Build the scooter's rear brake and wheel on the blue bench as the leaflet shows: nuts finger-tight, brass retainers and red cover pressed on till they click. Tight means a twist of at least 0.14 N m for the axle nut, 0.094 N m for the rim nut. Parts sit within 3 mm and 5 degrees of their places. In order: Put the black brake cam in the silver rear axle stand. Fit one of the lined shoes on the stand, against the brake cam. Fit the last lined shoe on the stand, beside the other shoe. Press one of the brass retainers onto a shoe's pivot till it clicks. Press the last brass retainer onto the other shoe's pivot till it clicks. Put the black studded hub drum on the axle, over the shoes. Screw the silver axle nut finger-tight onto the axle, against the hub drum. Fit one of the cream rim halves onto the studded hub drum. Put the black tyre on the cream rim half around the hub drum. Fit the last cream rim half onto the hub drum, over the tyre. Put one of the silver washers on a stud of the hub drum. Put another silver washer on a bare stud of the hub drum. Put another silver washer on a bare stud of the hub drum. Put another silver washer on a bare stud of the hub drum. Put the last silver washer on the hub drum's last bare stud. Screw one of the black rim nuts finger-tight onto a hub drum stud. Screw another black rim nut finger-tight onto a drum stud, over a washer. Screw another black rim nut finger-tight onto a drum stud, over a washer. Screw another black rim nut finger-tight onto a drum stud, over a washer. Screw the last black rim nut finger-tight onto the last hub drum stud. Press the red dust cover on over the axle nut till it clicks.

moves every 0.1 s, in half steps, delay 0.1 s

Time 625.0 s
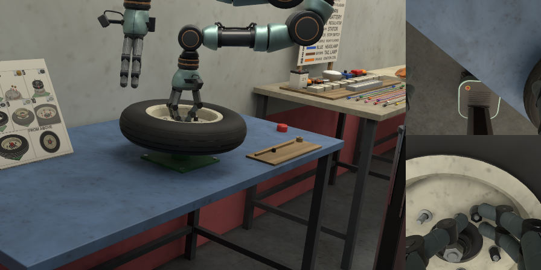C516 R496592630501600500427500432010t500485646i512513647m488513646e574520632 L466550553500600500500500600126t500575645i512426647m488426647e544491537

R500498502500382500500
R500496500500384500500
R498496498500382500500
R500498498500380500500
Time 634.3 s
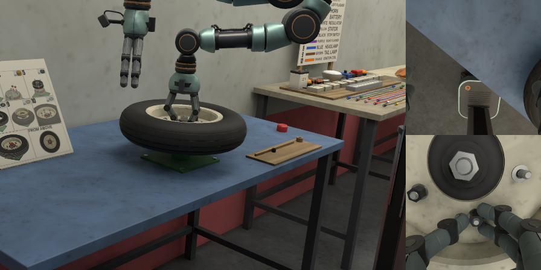C516 R494595630501600500598499482006t500488645i512511646m488511646e572519632 L466550553500600500500500600126t500575645i512426647m488426647e544492537

Rt500511495i500490496m500491496
hold
R502496498i500492497
Ri500494498m500491497
Ri500496499
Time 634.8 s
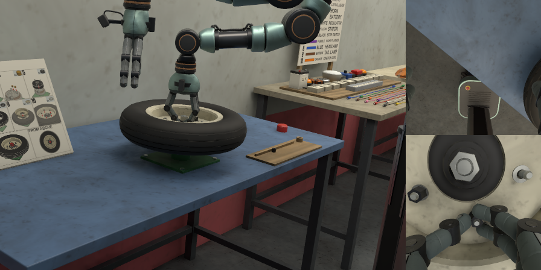C516 R494595630501600500598499482002t500490644i512507645m488510646e572519632 L466550553500600500500500600126t500575645i512426647m488426647e544492537

hold
hold
hold
hold
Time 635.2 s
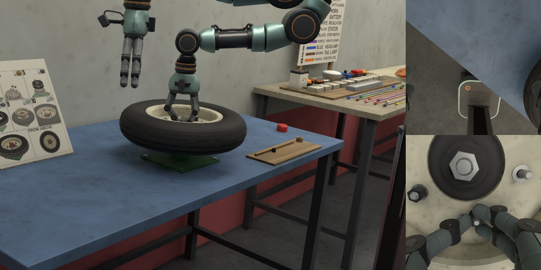C516 R494595630501600500598499482001t500490644i512507646m488509646e572519632 L466550553500600500500500600126t500575645i512426647m488426647e544492537

R504496498
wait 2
R504496498500548500500
R504496500500594500500m500493497
R506496501500618500500
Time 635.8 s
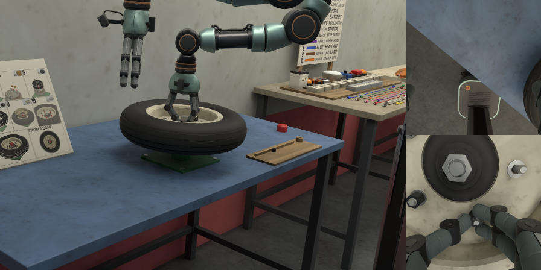C516 R494595630501600500588499453001t500490644i512507646m488509646e572519632 L466550553500600500500500600126t500575645i512426647m488426647e544492537

R506496501500620500500
R506496501500620500500i500496498
R506496499502620500500
R506496499502618500500
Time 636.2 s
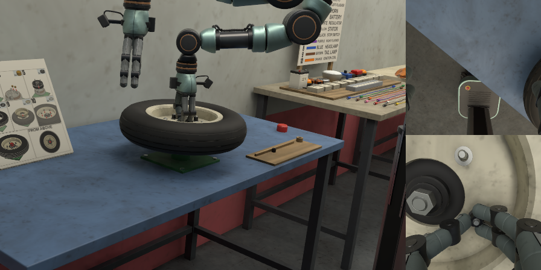C516 R495595630500600500523500403001t500490644i512507646m488509646e573519632 L466550553500600500500500600126t500575645i512426647m488426647e544492537

R506496499500618500500
R506496497500620500500
R506496497500620500500
R504496496500618500500
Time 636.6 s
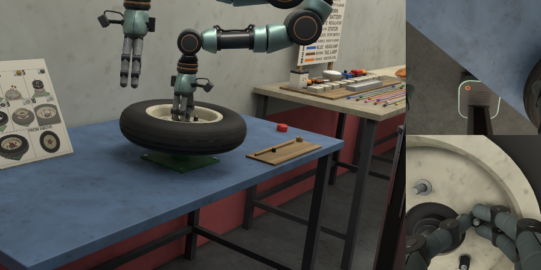C516 R495595630500600500443500418001t500490644i512507645m488509646e574520632 L466550553500600500500500600126t500575645i512426647m488426647e544492537

R504496496500618500500
R505496494500618500500
R505496494500618500500
R503496494500618500500
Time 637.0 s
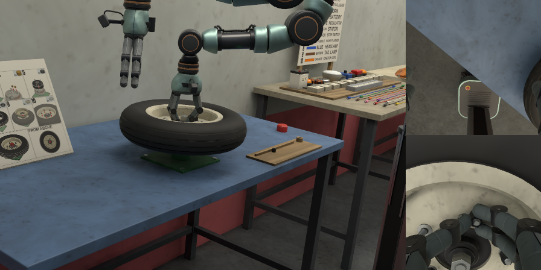C516 R496595630500600500401500488001t500490644i512507646m488509646e574520632 L466550553500600500500500600126t500575645i512426647m488426647e544492537

R502496496502618500500
R500496496502618500500
R500496496500618500500t500508497i500496499m500492497
R500496496500620500500t500507498i500497500m500492497
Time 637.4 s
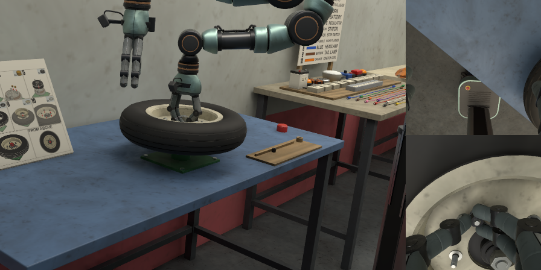C516 R496595629500600500425500566001t500490644i512507645m488511646e574520631 L466550553500600500500500600126t500575645i512426647m488426647e544492537

R500496498500618500500t500507497m500490496
R500498500500620500500t500507497i500496498m500492497
R500498500500620500500
R502498502500618500500t500503499i500501500m500494498
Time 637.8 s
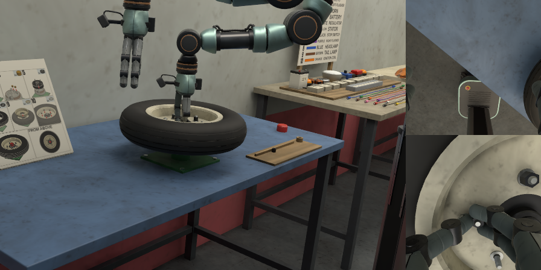C516 R495595628500600500500500600000t500491644i512503645m488511647e573519631 L466550553500600500500500600126t500575645i512426647m488426647e544492537

R502496502500618500500t500502500m500495499
R502498502502618500500t500500501i500504502m500498500
R504498502502618498500t500500501
R504500502500616498500
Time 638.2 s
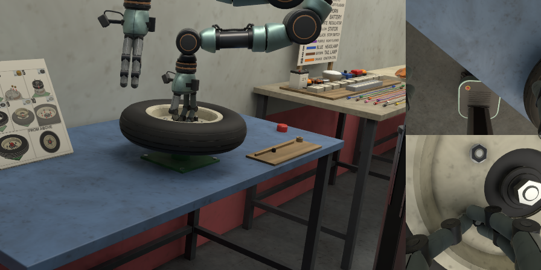C516 R494594629500600500574500567000t500490645i512500643m488511647e572519631 L466550553500600500500500600126t500575645i512426647m488426647e544492537

R506502503500586500500t500499500i500508503m500497499
R508502501500544500500t500498500i500511504m500499499
R508502499t500496500i500514504m500500499
Rt500496500m500501499
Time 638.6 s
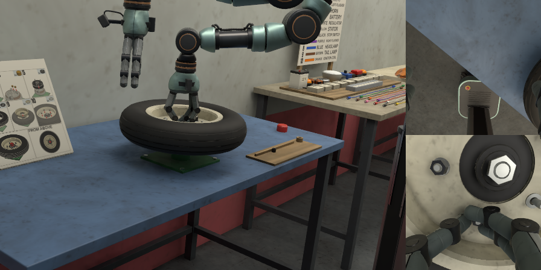C516 R494594629500600500594500533001t500488645i512499642m488513647e572519631 L466550553500600500500500600126t500575645i512426647m488426647e544492538

Ri500517505
Ri500519506m500500499
Rt500499500i500521507
R510498497500468498500t500498500i500524507m500500499
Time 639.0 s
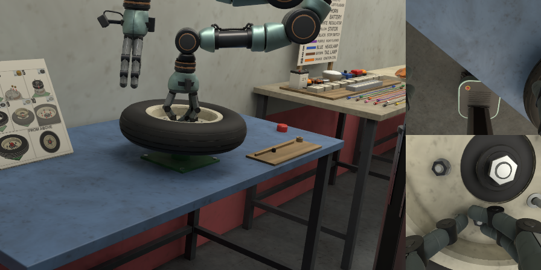C516 R493594629499600500594501533007t500485645i512504642m488516647e572519631 L466550553500600500500500600126t500575645i512426647m488426647e544492537

R513492495500424498500i500525506
R506486497500394500500t500499500i500512502
R504486496498386500500i500496499
R504492498498388500500i500490498
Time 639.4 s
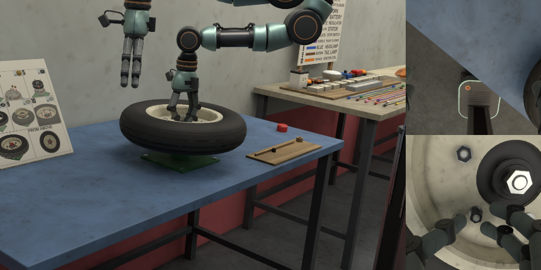C516 R495592629500600500555500584019t500484645i512525648m488515646e573519631 L466550553500600500500500600126t500575645i512426647m488426647e544492537

R506494501500390500500i500490498
R508496503500386500500
R510498503500388500500
R508498505500388500500
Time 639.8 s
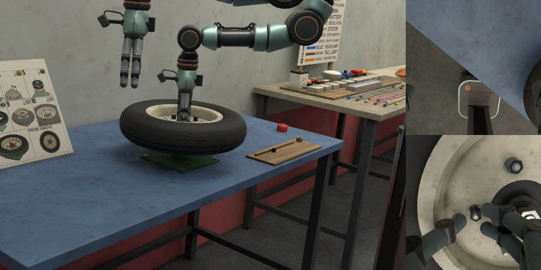C516 R496592629501600500478500598014t500484645i512516647m488515646e574520631 L466550553500600500500500600126t500575645i512426647m488426647e544491537

R506498505500388500500
R501498506498388500500
R499498506498386500500
R497500506500388502500
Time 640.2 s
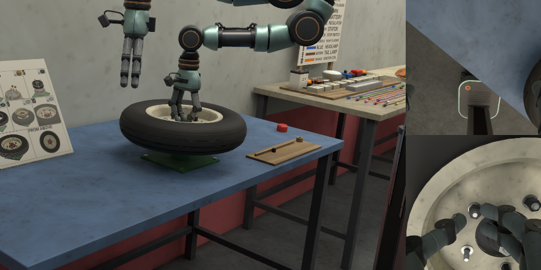C516 R496592630501600500415501553014t500484645i512515647m488515646e574520632 L466550553500600500500500600126t500575645i512426647m488426647e544491537

R498504504500388502500
R500508502500420500500
R500510500500464500500
R502508498
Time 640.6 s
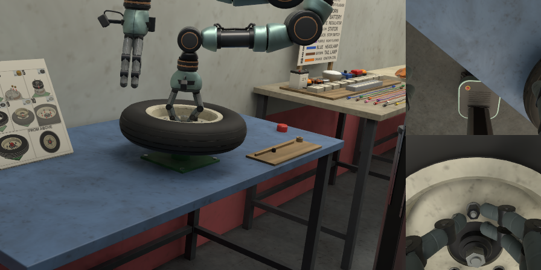C516 R495594631500600500400500499014t500484645i512515647m488515646e574519632 L466550553500600500500500600126t500575645i512426647m488426647e544491537

R502504498500500500500
hold
hold
hold
R504496498500498502500t500504500i500496500m500496500
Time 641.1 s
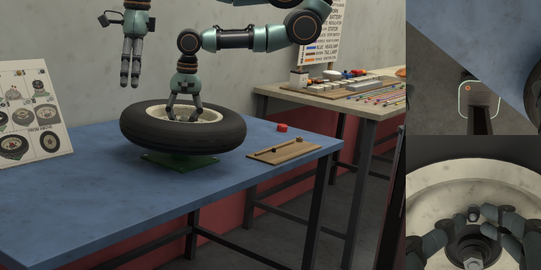C516 R495595631500600500400500499014t500484645i512515647m488515646e573519632 L466550553500600500500500600126t500575645i512426647m488426647e544492537

Rt500505500i500495500
R504498500m500496500
R502498500t500505500i500499500m500495500
Rt500499500
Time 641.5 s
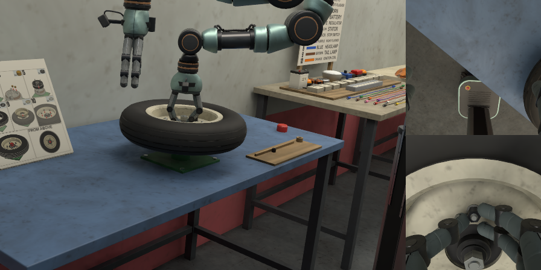C516 R495595631500600500400500498007t500488646i512513647m488511646e574520632 L466550553500600500500500600126t500575645i512426647m488426647e544492537

Rm500495500
Rt500499499i500500499m500495500
Rt500507498i500496499m500497499
R504498500t500515494i500490496m500493496
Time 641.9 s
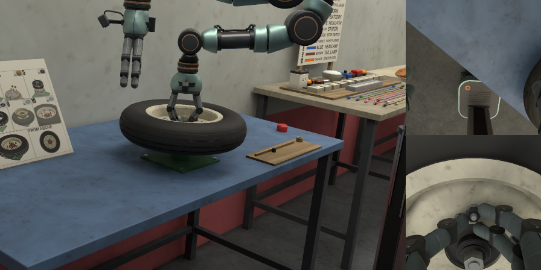C516 R495595631500600500400500498005t500487645i512513647m488505646e574520632 L466550553500600500500500600126t500575645i512426647m488426647e544491537

Rt500516493i500488495m500493495
R504498498500502500500i500487495m500493497
R502496498500514500500t500510495i500488495m500498499
R502496498500526500500t500509496
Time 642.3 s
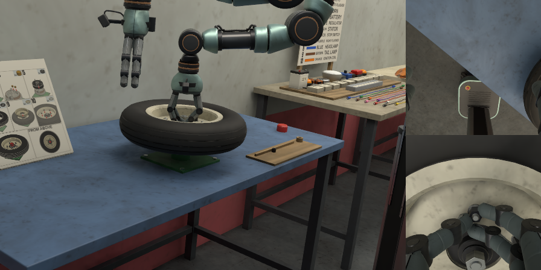C516 R496595631500600500400500502000t500491645i512513647m488500643e574520632 L466550553500600500500500600126t500575645i512426647m488426647e544491537

R504496498500532500500i500488496
R504496498500532500500
R504498498500534500500t500512495i500486495m500498499
R504498498500534500500t500514493i500484493m500496498
